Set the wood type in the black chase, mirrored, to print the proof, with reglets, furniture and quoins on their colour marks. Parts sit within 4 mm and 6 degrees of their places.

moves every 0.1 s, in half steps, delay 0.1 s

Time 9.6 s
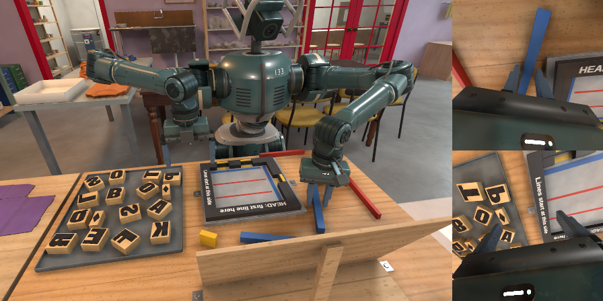C530 R471595396500600500599500513110e408537438 L556619379499600501402499519030e614547425

L500500500500500500479
hold
hold
hold
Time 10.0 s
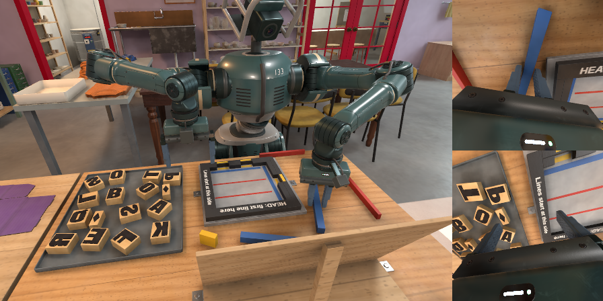C530 R470595396500600500599500513110e408537438 L556619379499600501402499519021e614547425

hold
hold
L500498500
L498482501
L495464503
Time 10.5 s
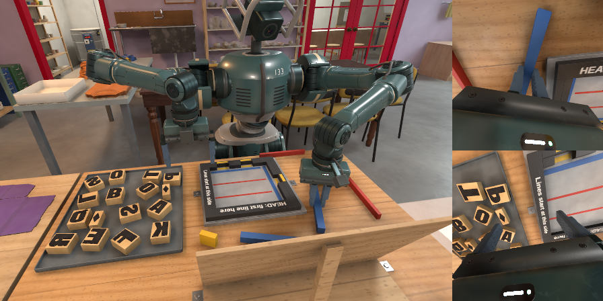C530 R471595396500600500599500513110e408537438 L556619379499600501402499519017e614547425

L478444514
L456436527
L431452544499498498500
L415478552
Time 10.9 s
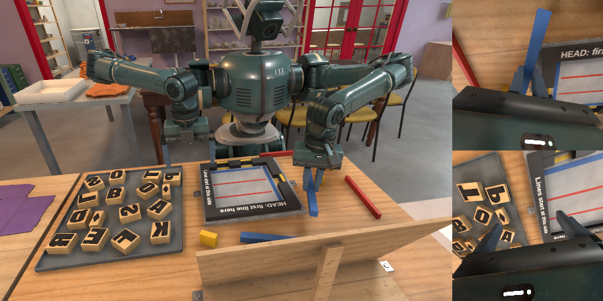C530 R471595396500600500599500513110e408537438 L549607383499600501402499519017e612542425

L406494558500498500500e443480487
L406500558501496502500e439484488
L413508553e439492488
L425514546
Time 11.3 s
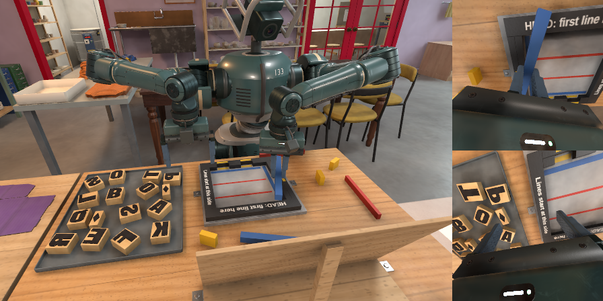C530 R470595396500600500599500513110e408537438 L530606396500600501401500516017e600537423

L449520532500498500500
L474522515
L492514506
hold
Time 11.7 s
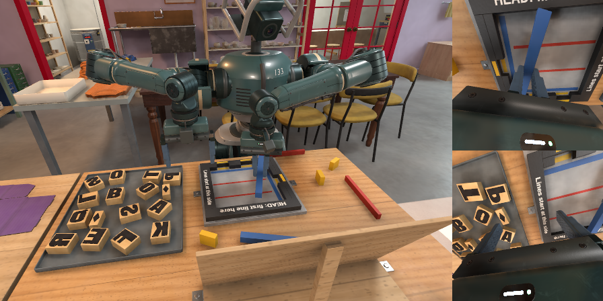C530 R470595396500600500599500513110e408537438 L520610402500600501401500515017e591538421

hold
hold
L501504497
L503510498
L507520500499496503500
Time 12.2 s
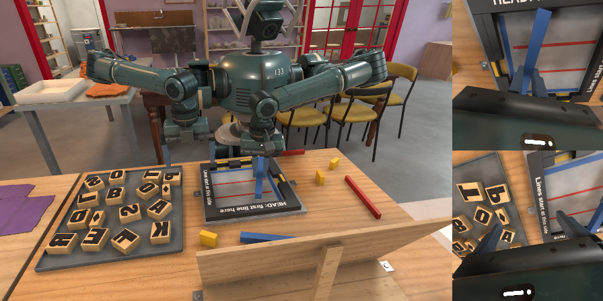C530 R470595396500600500599500513110e408537438 L520611401500600501401500515017e591538421

L513526501499490503500
L522518504500480500500
L529508504500470500500
L531502503500468500500
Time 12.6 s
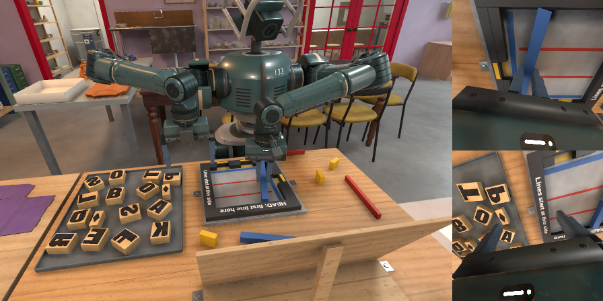C530 R470595396500600500599500513110e408537438 L524615402499600501400499504017e594540420

L527500504502472499500
L520500501502482499500
L516502502499490498500
L510504501
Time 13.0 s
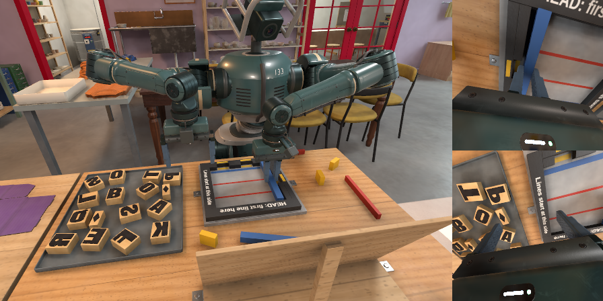C530 R470595396500600500599500513110e408537438 L529615403499600501401499486017e599539422

L504506499500498500510
L500504500500500500505
hold
hold
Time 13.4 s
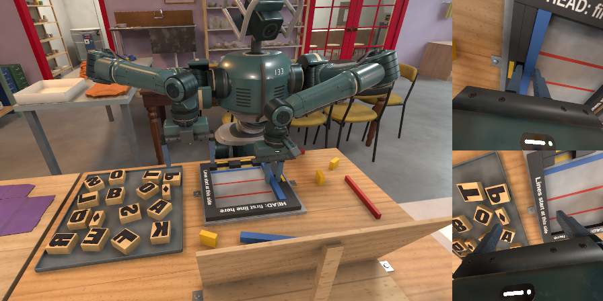C530 R470595396500600500599500513110e408537438 L530616403499600501401500485023e600539422

L500500500
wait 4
R511500491500510500460 L500484500
R527502479500522500460 L504466499e506480508
R548504463500540500460 L521446496e521468517
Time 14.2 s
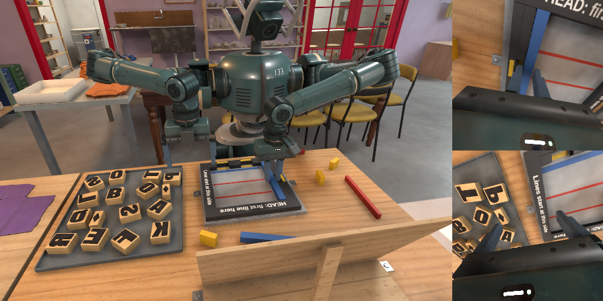C530 R472595395500600500600500507105e409536437 L530614403500600501401500485022e600538422

R564504448500556500460 L540434492e540468524
R574506438500564500460 L569444488501502502500e560480529
R579506435500568500460 L591466485502504499500e575492534
R581506434500568500460 L602486483502504499500e579504536
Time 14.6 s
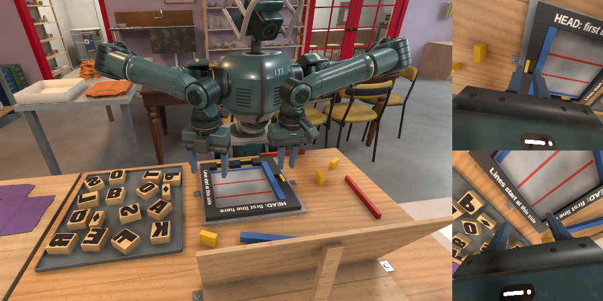C530 R484596385500600500596500472073e422530426 L539603401499600500401499486022e608532427

R579506435500568500463 L603494482500504500500e576508538
R579506435498570501500 L605500481
R579504435498570501500 L603500482501502497500
R579506435500568500500 L603500482502504499500
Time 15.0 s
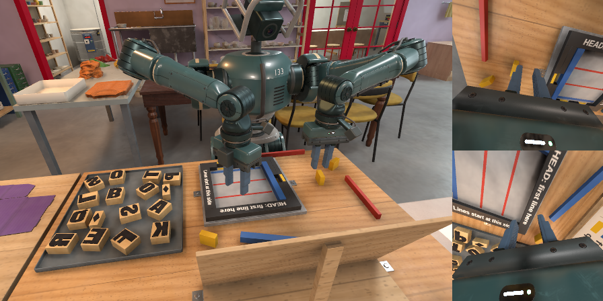C530 R504597370500600500564500423036e442528415 L564601397499600501401499489022e625534436

R579506435499568498500 L602500483
R581506434497568499500 L593508484499502498500e544514538
R578508433498568501500 L578516487499504498500e532512529
R570514439498562501500 L551522490
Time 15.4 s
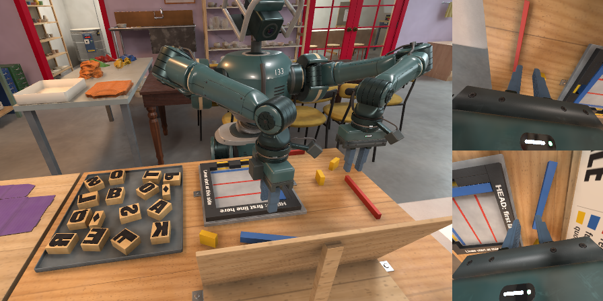C530 R522598356500600500518500402030e465532408 L584602393499600501400499491022e637538445

R558522450498552501500 L526522495
R537524468500532500500 L508514497
R516522484499514498500
R503512493497506499500 L498500501
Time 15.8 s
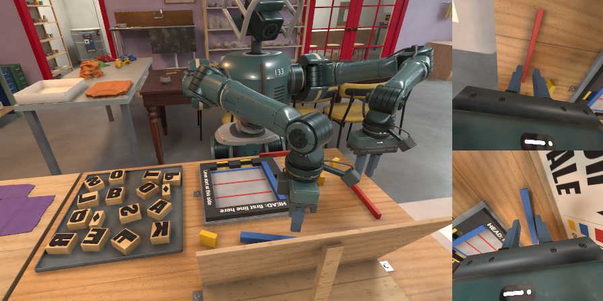C530 R533603347500600501486501401030e486543406 L590605392499600501400499492022e640541447

hold
hold
R500500500
R500502500
R500514500
